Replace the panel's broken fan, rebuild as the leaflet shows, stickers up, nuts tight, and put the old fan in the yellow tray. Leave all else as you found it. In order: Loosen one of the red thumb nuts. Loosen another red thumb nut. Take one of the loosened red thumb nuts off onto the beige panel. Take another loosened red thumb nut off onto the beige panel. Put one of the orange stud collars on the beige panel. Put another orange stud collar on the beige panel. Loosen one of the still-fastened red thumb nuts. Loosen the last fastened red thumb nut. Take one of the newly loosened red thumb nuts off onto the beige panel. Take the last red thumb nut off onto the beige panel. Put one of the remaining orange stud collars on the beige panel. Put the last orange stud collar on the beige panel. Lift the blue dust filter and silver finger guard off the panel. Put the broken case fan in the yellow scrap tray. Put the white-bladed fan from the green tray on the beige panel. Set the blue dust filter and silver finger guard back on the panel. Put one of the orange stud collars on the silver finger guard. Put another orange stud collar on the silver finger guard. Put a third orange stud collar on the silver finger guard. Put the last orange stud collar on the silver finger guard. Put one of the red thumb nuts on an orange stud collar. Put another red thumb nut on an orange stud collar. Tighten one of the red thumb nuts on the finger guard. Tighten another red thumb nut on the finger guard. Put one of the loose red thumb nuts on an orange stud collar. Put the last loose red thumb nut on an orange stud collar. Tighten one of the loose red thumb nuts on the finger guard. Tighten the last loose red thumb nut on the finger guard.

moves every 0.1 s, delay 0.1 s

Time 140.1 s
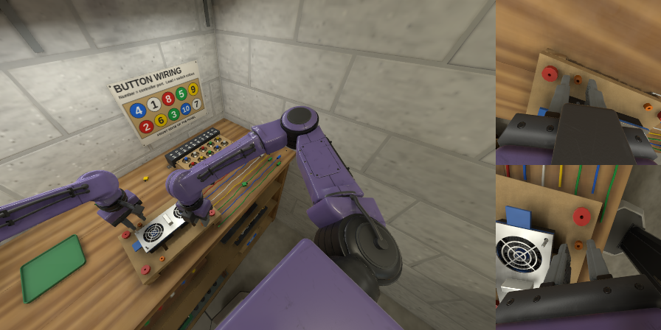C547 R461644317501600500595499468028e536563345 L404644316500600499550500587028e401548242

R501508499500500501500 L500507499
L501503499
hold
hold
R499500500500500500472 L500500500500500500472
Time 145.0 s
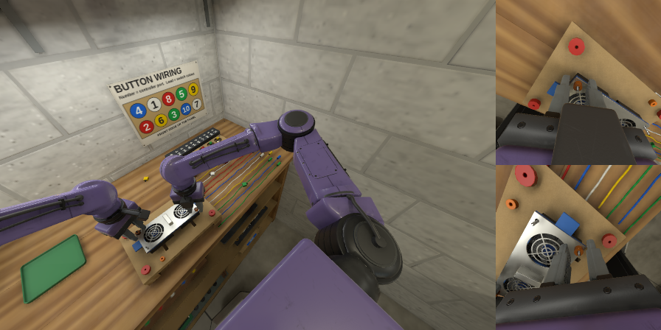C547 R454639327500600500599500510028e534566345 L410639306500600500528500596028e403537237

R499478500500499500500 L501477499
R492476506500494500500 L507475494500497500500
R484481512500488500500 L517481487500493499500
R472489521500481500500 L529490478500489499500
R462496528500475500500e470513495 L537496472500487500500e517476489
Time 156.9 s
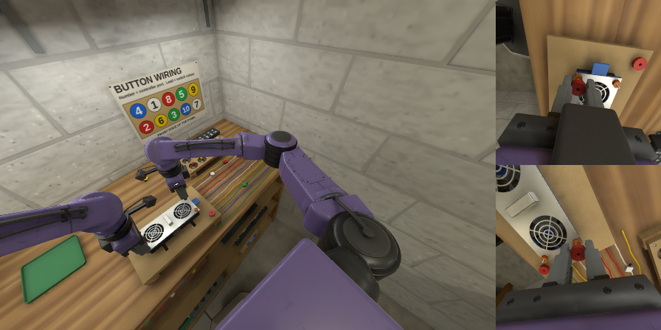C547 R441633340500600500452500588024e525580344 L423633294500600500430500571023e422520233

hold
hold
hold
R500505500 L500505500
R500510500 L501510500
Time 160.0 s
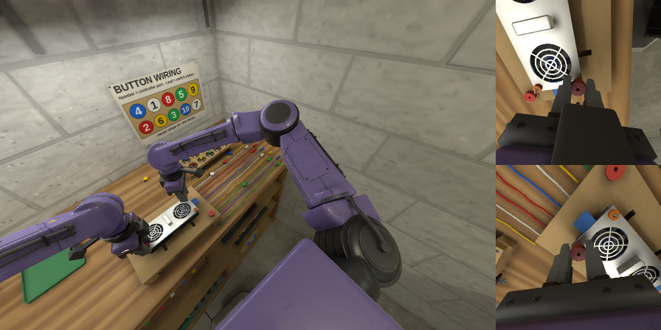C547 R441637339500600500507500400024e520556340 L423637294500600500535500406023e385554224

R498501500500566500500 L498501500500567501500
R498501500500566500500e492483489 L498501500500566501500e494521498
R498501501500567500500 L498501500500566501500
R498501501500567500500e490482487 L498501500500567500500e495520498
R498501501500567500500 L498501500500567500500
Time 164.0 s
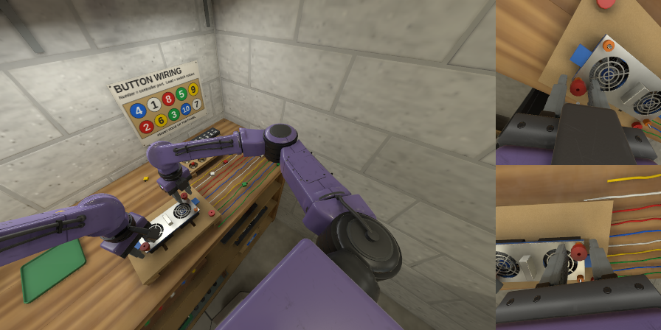C547 R441637339500600500549500587036e524576344 L423637294500600500523500597036e406529231

R500500500500434501500e502517500 L500499500500434500500e531484509
R500500500500438500500 L500500500500438500500
R500500500500457500500 L500500500500457500500
R500500500500478500500
L500500500500494500500
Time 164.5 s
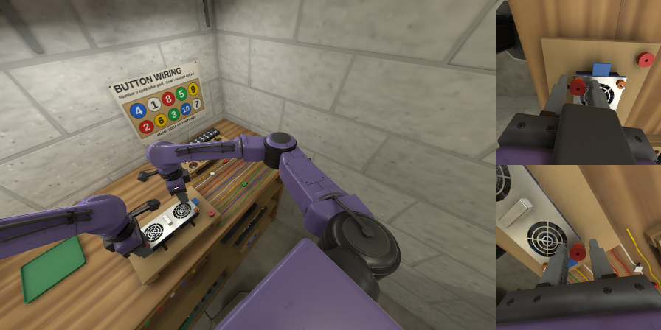C547 R441637339500600500454500589036e524582344 L423637294500600500431501573036e420522235

R500500499500499500464 L500500500500499501464
hold
hold
L500500500500501500500
R500500500500504500500 L500500500501505500500
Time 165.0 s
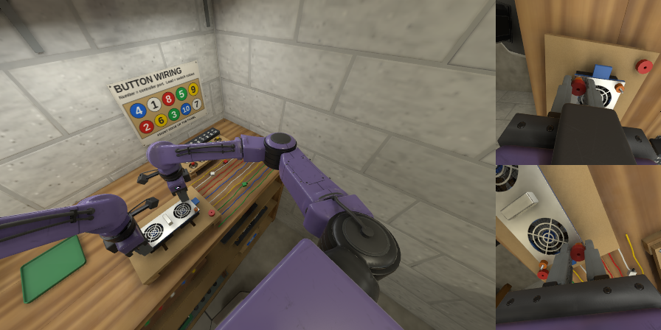C547 R441637339500600500452500588023e525582344 L423637294500600500429500571023e421522236

R500500500500523500500e500497500 L500500500500524500500e484505495
R500500500500545500500 L500500500500545500500
R500500500500561500500e500487501 L500500500500560500500e467514489
R500500500500566500500 L500500500500566500500
R501500500500567500500e499486500 L500500500500567500500e466520488
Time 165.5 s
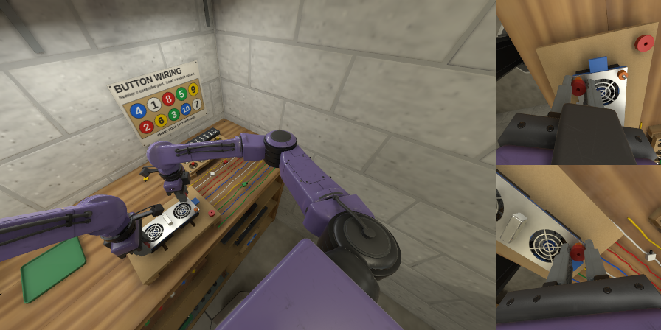C547 R441637339500600500495500600023e525579344 L423637294500600500467500595023e414524234

R501500500500567500500 L500500500500566499500
R501500499500567500500e497485499 L500500500500566499500
R500500499500567499500 L500500500500566499500
R500500499500566499500e497485498 L500500500500567500500e474524492
R500500499500566500500 L500500500500567500500
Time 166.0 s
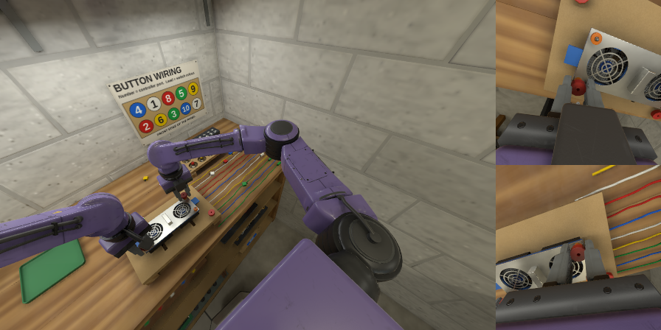C547 R441636340500600500584500555023e524571344 L423636294500600500565500576023e401533228

R500500499500566500500e497485498 L500500500500566500500e478524494
R500500499500567500500 L500500500499566500500
R500500499500567500500e496484496 L500500500499566500500e483525494
R499500499500567500500 L500500500500567500500
R499500499500567500500e495484495 L500500500500567500500e486523495
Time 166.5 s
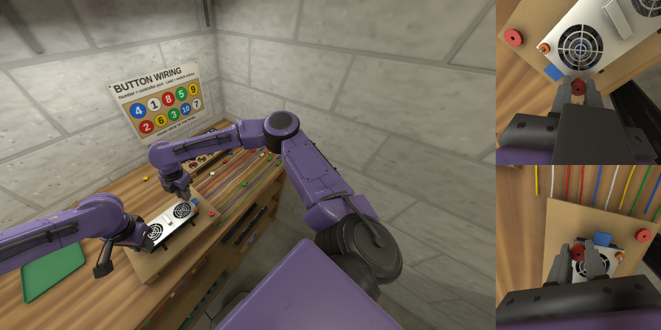C547 R441637340500600500590500456023e523564343 L423637294500600500598500482023e391544226

R499500499500567500500 L500500500500567500500
R499500499500567500500 L500500500500567500500e489522495
R499500499500567500500 L500500500500567500500
R499500500500566500500e494483492 L500500500500566500500e492522496
R499500500500566500500 L500500500500566500500
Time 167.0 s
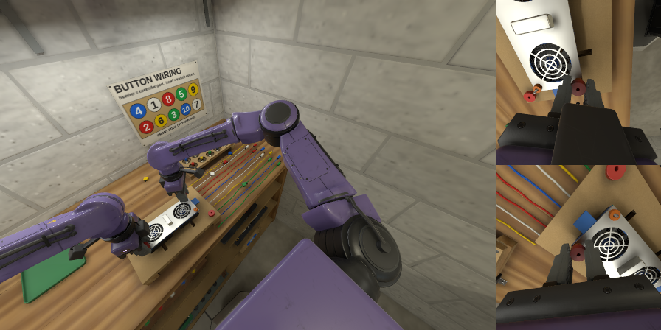C547 R441637339500600500507500400023e521556340 L423637294500600500534500406023e386554224

R499500500500567500500e493483491 L500500500500567500500e494521497
R499500500500567500500 L500500500500567500500
R499500501500567500500e491482488 L500500500500567500500e495520498
R499500501500567500500 L500500500500567500500
R499500501500567500500e490482486 L500500500500567500500e496520498
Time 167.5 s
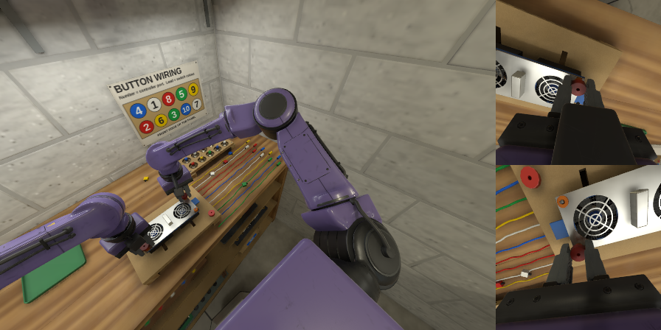C547 R441637339500600500418500443023e517548335 L423637294500600500437500423023e383563222

R499500501501563500500 L500500500500563500500
R500500501501543500500 L500500500500543500500
R500500501501522500500 L500500500500521500500
hold
hold
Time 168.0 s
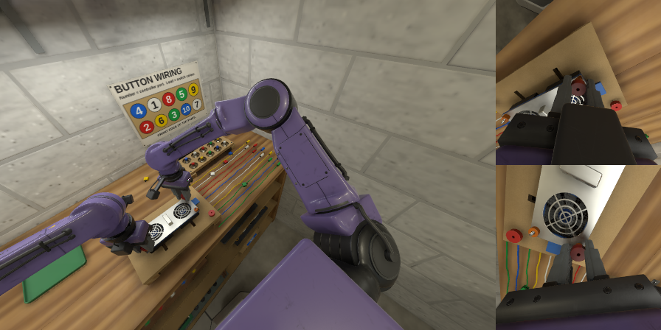C547 R441637339500600500402500519023e514541330 L423637294500600500400500491023e382569222

hold
R500500501500499500513 L500500500500500500513
hold
hold
R500500500
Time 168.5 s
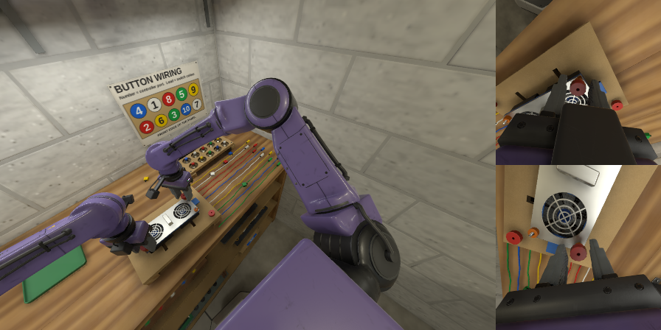C547 R441637339500600500402500520036e514541330 L423637294500600500400500492036e382569221

R500500500501496500500 L500499499500496500500
R500500500500477500500e505508507 L500499499500477500500e501496501
R500500499500455500500 L500500500500455500500
R501500500500439500500e511519516 L501500500499440500500e503486503
R500500500500434500500 L501500501500435500500
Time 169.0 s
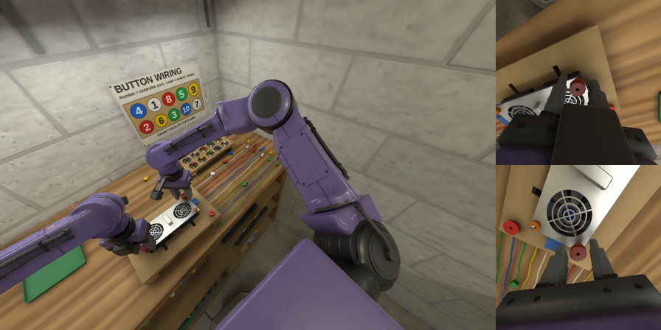C546 R441637340500600500400500496036e515543332 L423637294500600500405500468036e382568222

R500500500500434500500e510521515 L501500500500433500500e504482503
R500500500500434500500 L500500500500433500500
R500500500500433500500e509521512 L499499499500433500500e505482503
R500500500500433500500 L500499500500433500500
R500500500500433500500e507521509 L500500500500433500500e507482504
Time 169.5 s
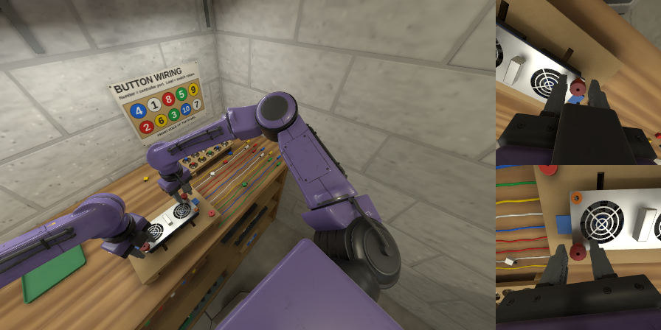C547 R441637339500600500453500412036e519552338 L423637294500600500479500402036e384559223

R500500500500434500500 L500500500500434500500
R500500500500434500500e506520508 L500500500500434500500e509480504
R500500500500434500500 L500499500500434500500
R500500500500433500500e505519506 L500500500500433499500e511479505
R500500500500433500500 L500500500500433499500
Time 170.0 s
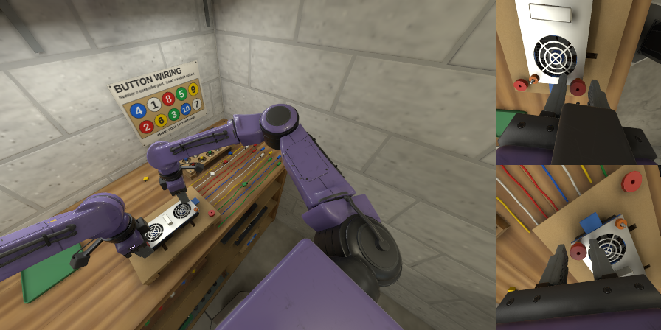C547 R441637339500600500552499414036e522561341 L423637294500600500573501432036e388550225

R500500500500433501500e505519505 L500500500500433500500e513479505
R500500500500433501500 L500499500500433500500
R501500500500433500500e504519503 L500499499500434500500e517479506
R501500500501434500500 L500499499500434500500
R500500500501434500500e502518502 L500500499500434499500e520478507
